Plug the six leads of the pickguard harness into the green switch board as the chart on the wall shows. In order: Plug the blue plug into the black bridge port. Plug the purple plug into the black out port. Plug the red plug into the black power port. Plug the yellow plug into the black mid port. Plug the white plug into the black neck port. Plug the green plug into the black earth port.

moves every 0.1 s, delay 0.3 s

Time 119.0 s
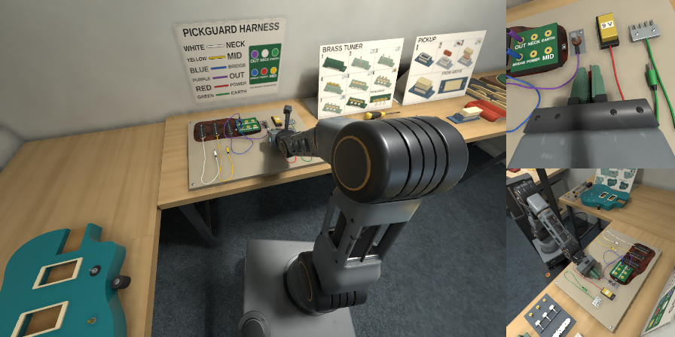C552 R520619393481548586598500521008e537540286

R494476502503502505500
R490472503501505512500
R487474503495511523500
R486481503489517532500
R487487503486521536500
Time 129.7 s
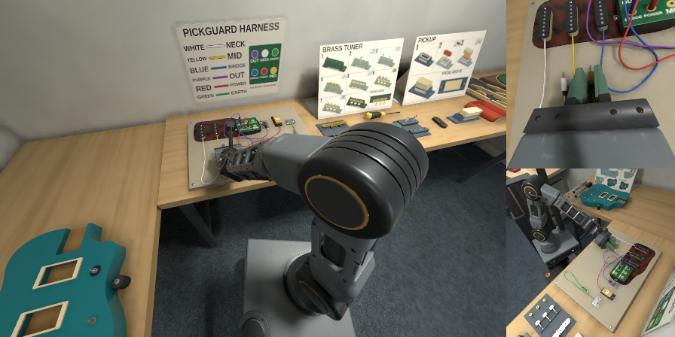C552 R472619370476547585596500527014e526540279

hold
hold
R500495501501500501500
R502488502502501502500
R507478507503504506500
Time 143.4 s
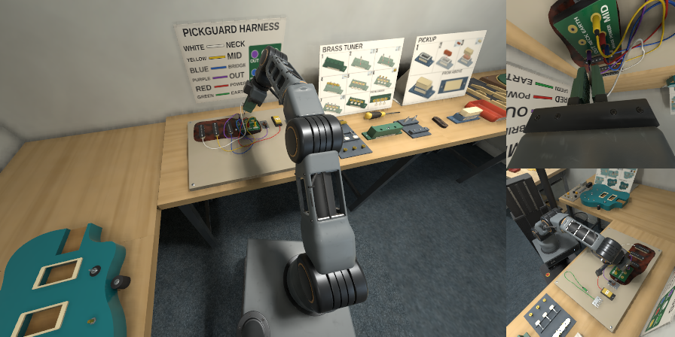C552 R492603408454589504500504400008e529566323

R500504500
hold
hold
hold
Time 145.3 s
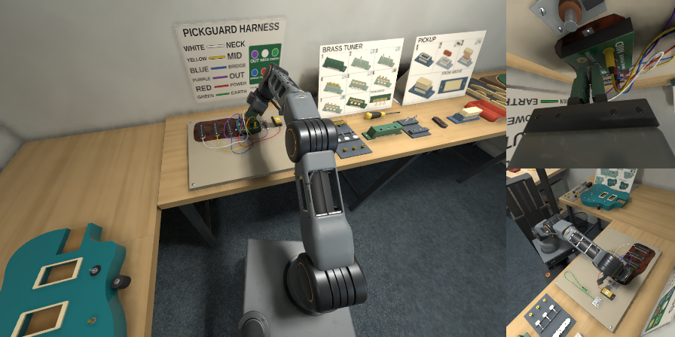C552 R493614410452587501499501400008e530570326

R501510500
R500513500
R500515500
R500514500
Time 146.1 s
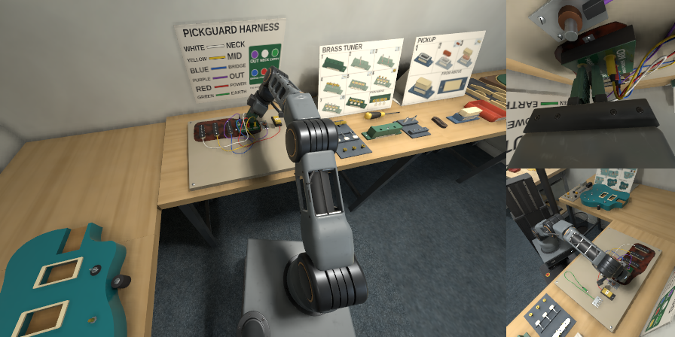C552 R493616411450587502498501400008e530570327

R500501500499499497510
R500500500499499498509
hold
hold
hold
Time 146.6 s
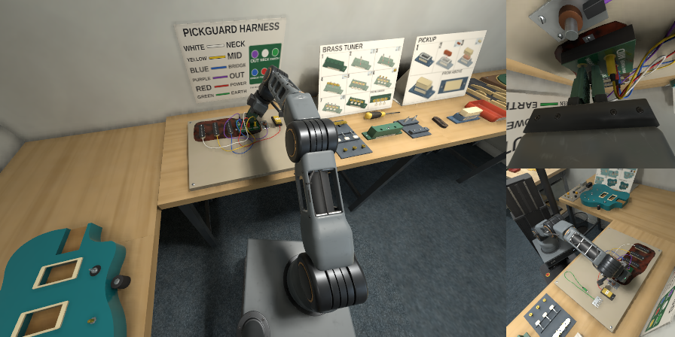C552 R493616410452587501499501400008e530570326

hold
R501498500
R502489500502501500500
R505478500504501500517
R510464499506502501500
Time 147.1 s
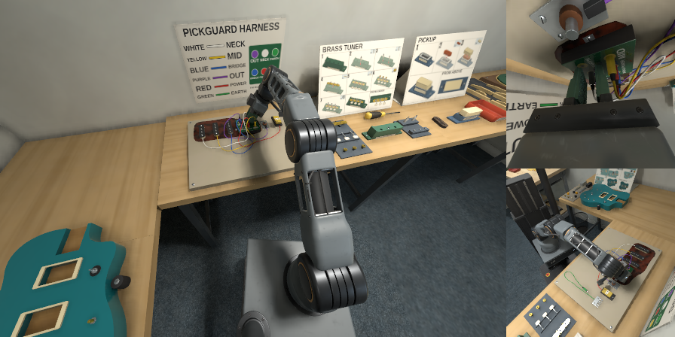C552 R493616410452588500499500400017e530571327

R514456499508502501500
R520451495510503500500
R526452493513502497500
R532459491521499490500
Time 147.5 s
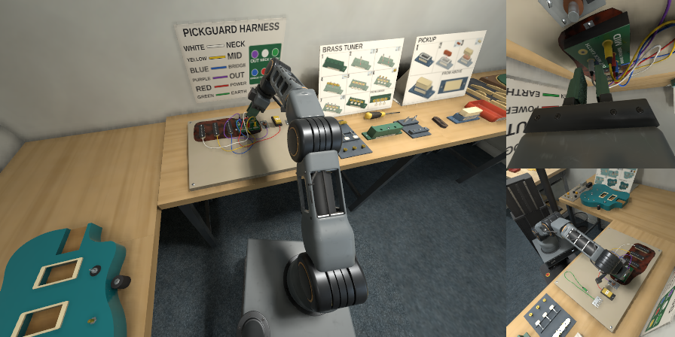C552 R495608410452587506498505400017e531566324

R534469490528494482500
R532480489531490476500
R531488491531486473500
R528495491529484471500
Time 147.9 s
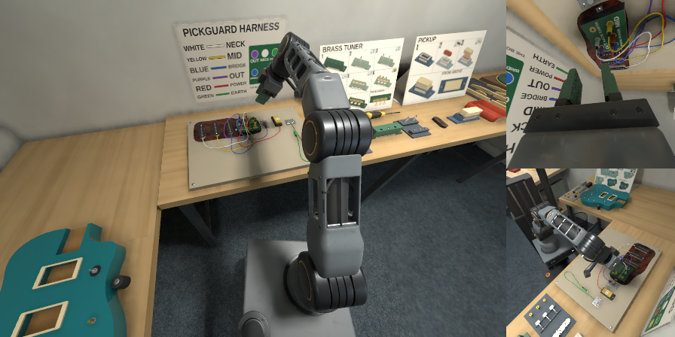C552 R505588408457587525497527404034e535554311

R526498491528483469500
R523502492526481467500
R522505492524481466500
R521508492522481466500
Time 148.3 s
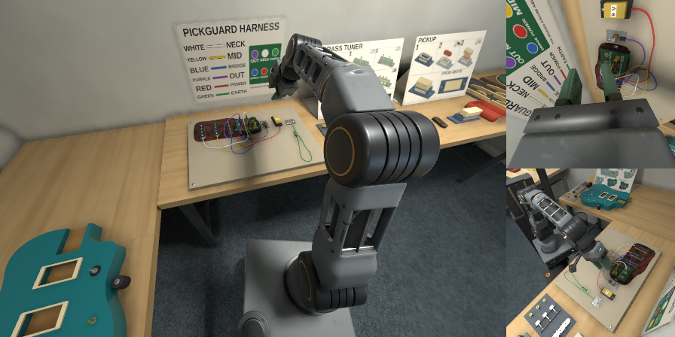C552 R519582404480579557530561426034e538542291

R521510491520480466500
R521515491518480465500
R522521491517480465500
R521530491513481468500
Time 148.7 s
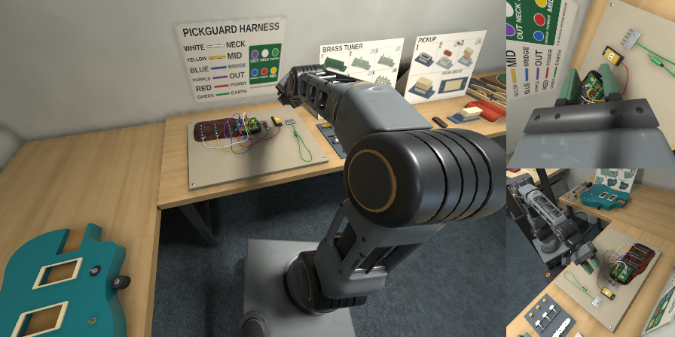C552 R528583400495560580575555464034e539538277

R521539491508484474500
R516543493501490484500
R511541496496496493500
R506533499494500498500
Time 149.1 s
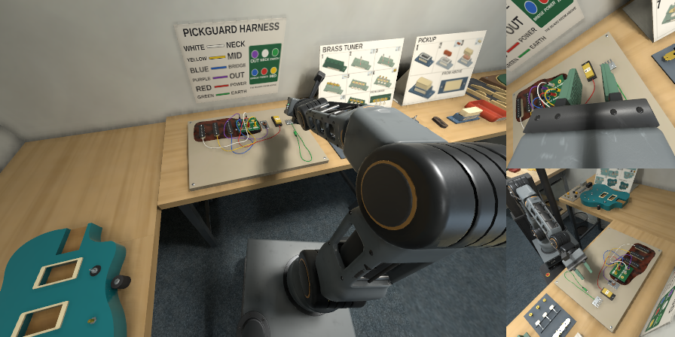C552 R537592396495541591599515499034e540537274

R503525500494501500500
R501515500
R500509500498500500500
hold
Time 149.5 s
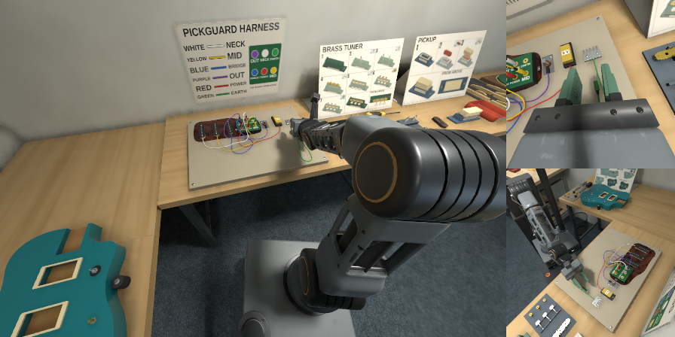C552 R542609394493544589600499508034e542539280

R500501501
hold
hold
hold
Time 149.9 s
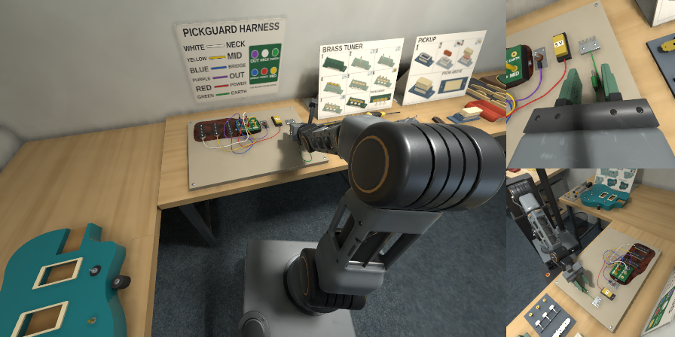C552 R542614394493547588600499508034e542539283

R501502500500497500480
R502505499500494501500
R502508499500494501500
R500509499500494500500
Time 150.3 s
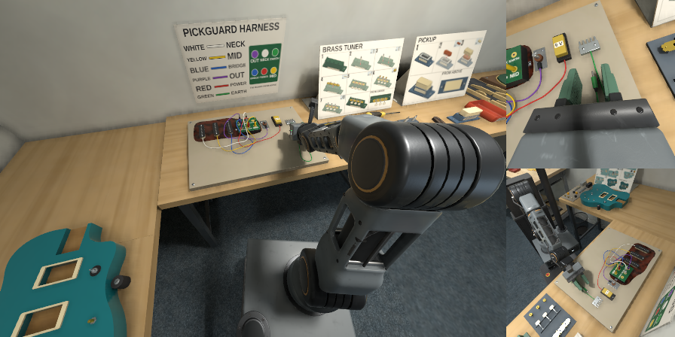C552 R542614395493547588600500508034e542539283

R500509499
R501509500
R500506500
R500504500
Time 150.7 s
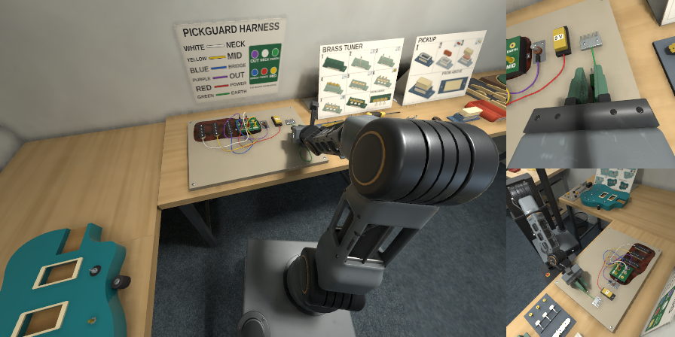C552 R543617394485548587599500517014e543540285

R500503500
hold
hold
R500502500499500500486
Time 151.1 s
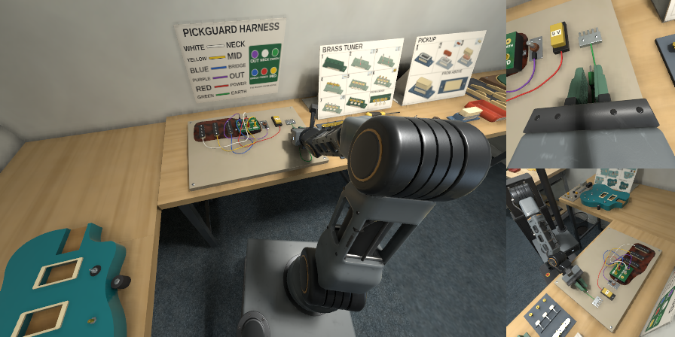C552 R543619394485547587598500517014e543540287

hold
hold
hold
hold
hold
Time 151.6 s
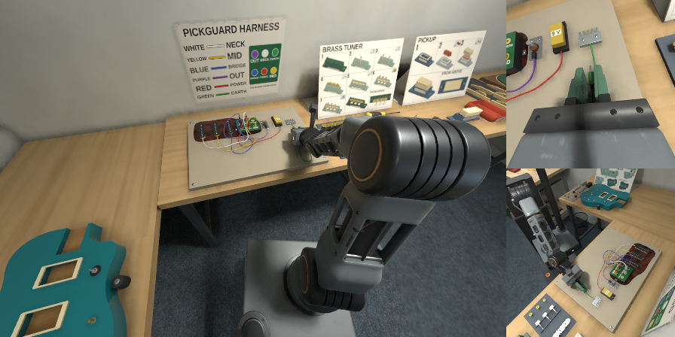C552 R543619394485547587598500517014e543540287

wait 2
R498496500501500500500
R496489501502500501500
R490478504503501503500
R485472508502504506500
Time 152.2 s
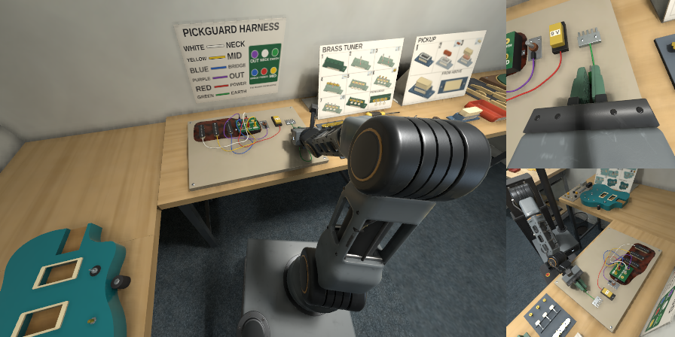C552 R543619394485547587598499517008e543540287

R480474510497512515500
R478480510491521525500
R478486509486526531500
R479490508484526532500
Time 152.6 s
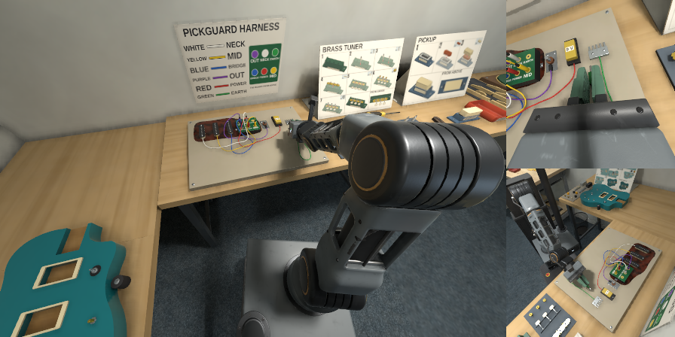C552 R538610397486544589599506513008e542539284

R481494508484526531500
R481496507484526531500
R481497507483526531500
R481498506482526531500
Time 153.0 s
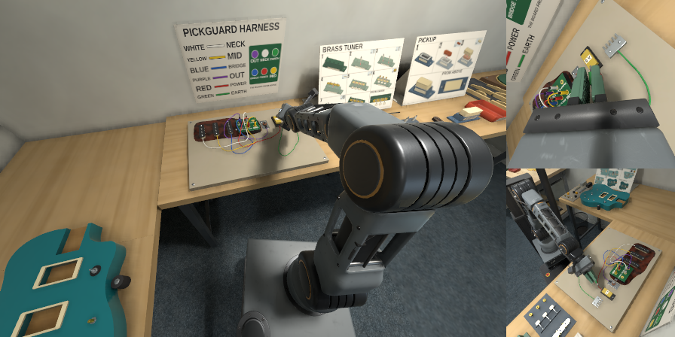C552 R529604400495557582584547472008e539539283

R481498506481526530500
R480499506480525530500
R479500506479525530500
R479501506478524530500
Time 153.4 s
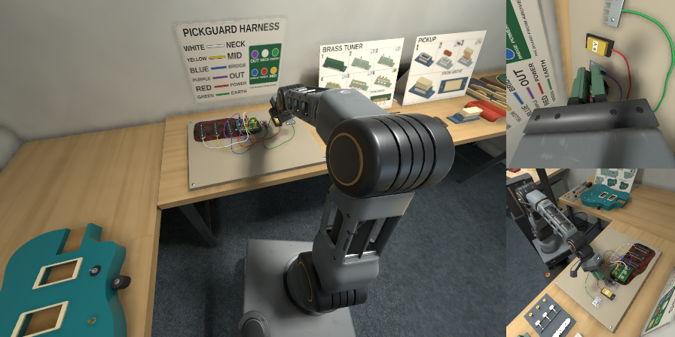C552 R521603403494574566539563433008e537541289

R478501507476523529500
R477503508475521527500
R476506509476517523500
R477509509480512519500
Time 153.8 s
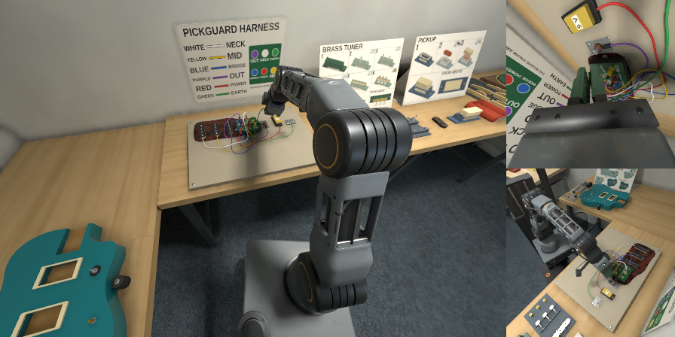C552 R512603405478587545485543411008e535545299

R481512509488506511500
R487514507495501504500
R493511504498499501500
R498507502
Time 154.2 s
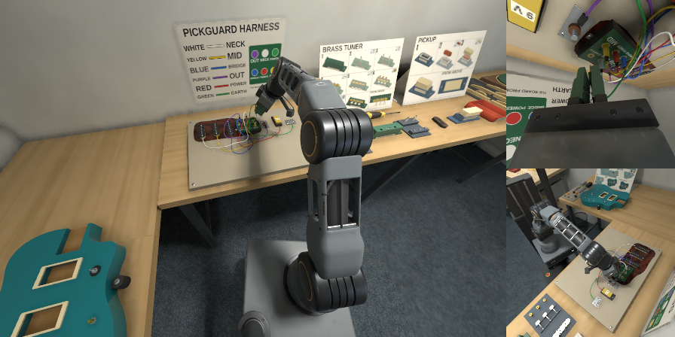C552 R502606409459588523457504410008e534555312

R500503501
R500501501
hold
R500500500
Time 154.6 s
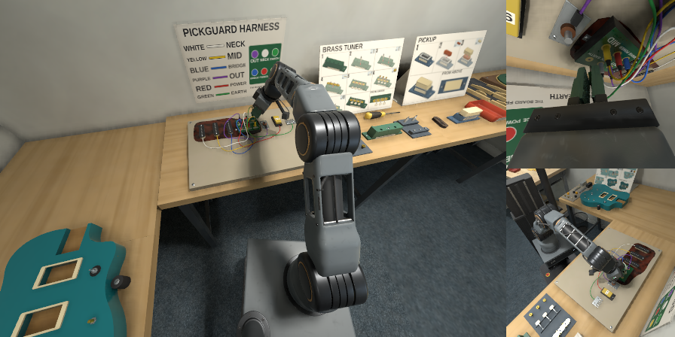C552 R500610411457588520457500410008e533559317

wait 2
R500503500
R500506500
R500507500
R500506500
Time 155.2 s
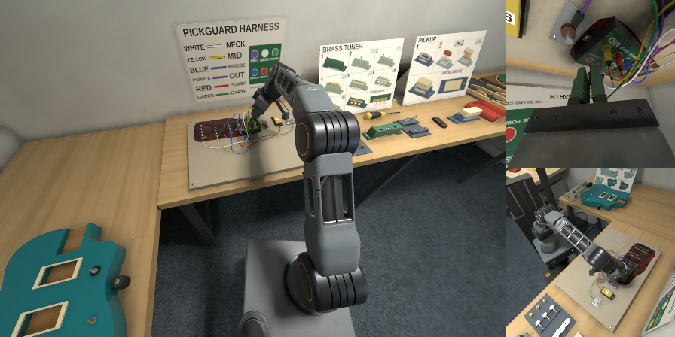C552 R500610411457588521457500410008e533559317

R500506500
R500506500
R500507500
R500506500
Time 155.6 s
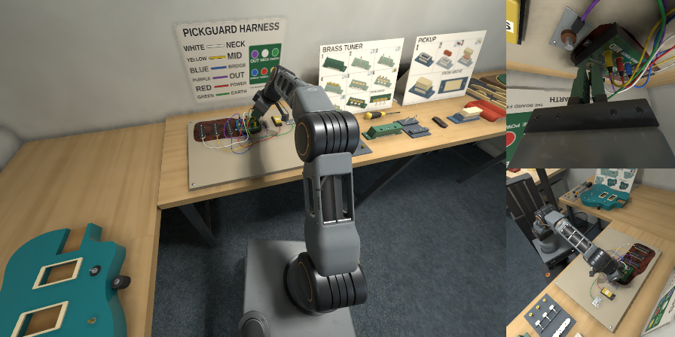C552 R500613411457588521457500410008e533559317

hold
hold
R500506500
R500510500
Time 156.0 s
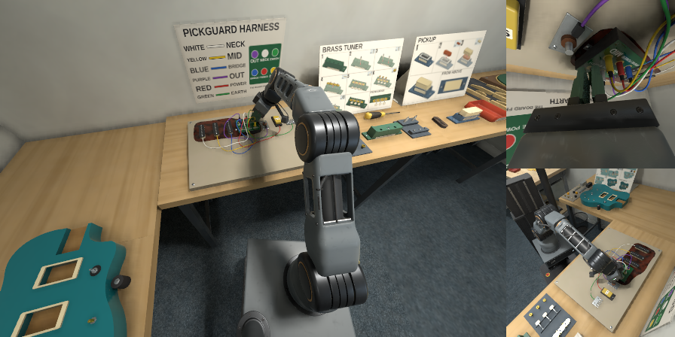C552 R500614411457588521457500410008e533559317

R500514500
R500516500
R500517500
R500513500
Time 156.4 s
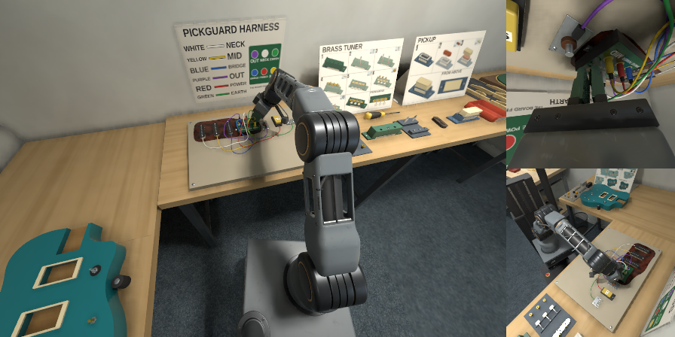C552 R500615411456587522457501410008e533559318

hold
hold
R499507500
R499502500497500498510
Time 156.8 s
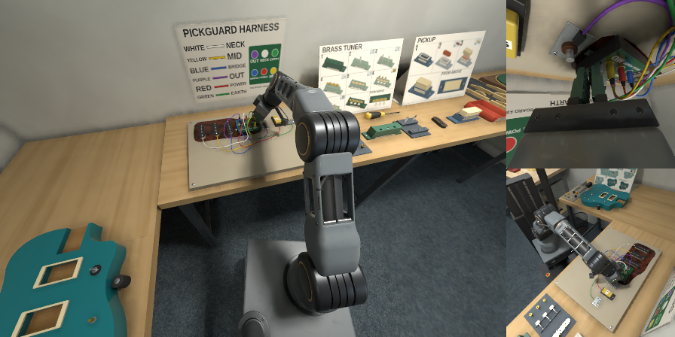C552 R500616411455586522457501410008e533559318

R499500500498500498509
hold
hold
hold
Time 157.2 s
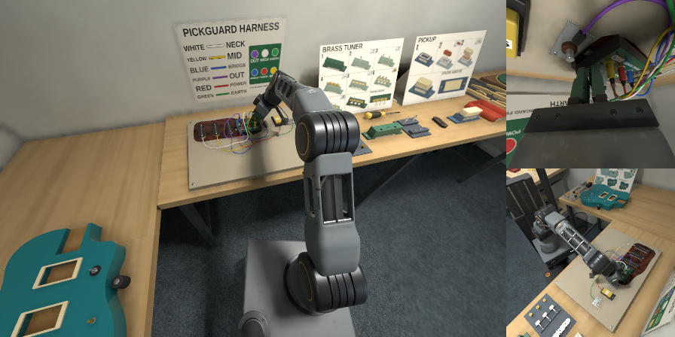C552 R500616411456587521457500410008e533559318

hold
R500499499
R502494498
R503486495
R506474491
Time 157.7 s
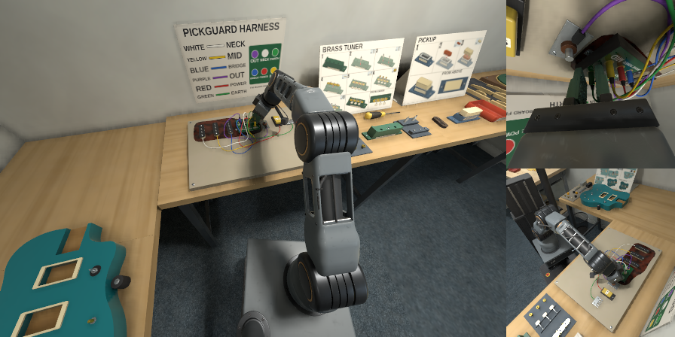C552 R500616411457588521457500410017e533560318

R509466486500500500523
R512460481
R515459476
R518463471
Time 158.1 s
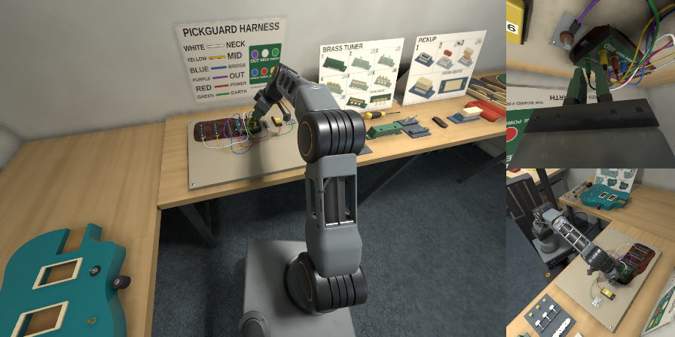C552 R501608408457588521457500410017e534557315

R520469469
R518476471
R515483475
R510491483
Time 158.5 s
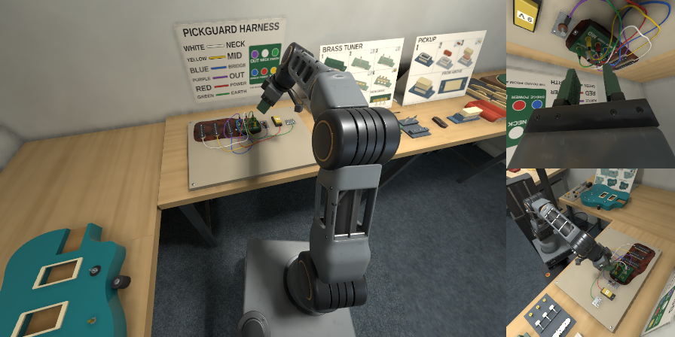C552 R508592397457588521457500410040e537549304

R506496491
R502499496
R501500499
hold
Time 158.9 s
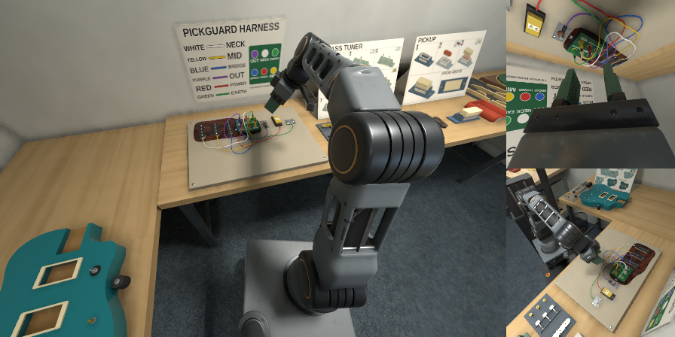C552 R514586388457588521457500410040e539543294

hold
hold
hold
hold
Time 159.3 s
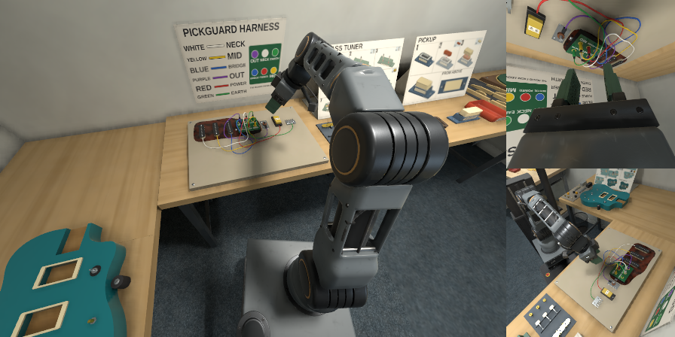C552 R514586387457588521457500410040e539543293

hold
hold
hold
hold
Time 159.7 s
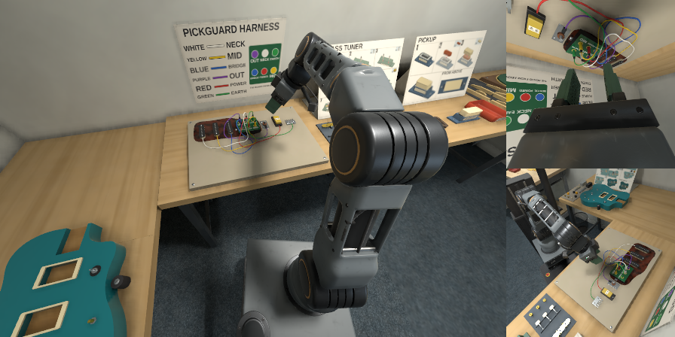C552 R514586387457588521457500410040e539543293

hold
hold
hold
hold
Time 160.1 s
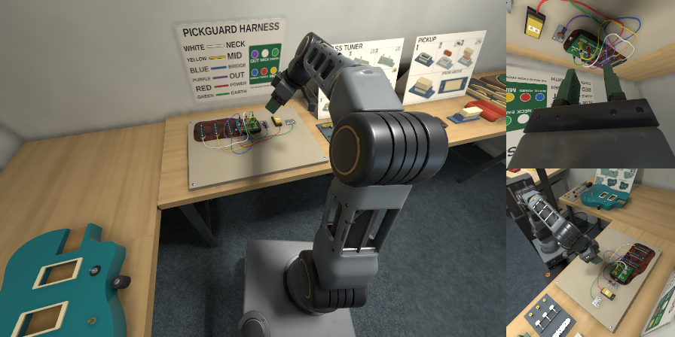C552 R514586387457588521457500410040e539543293

done
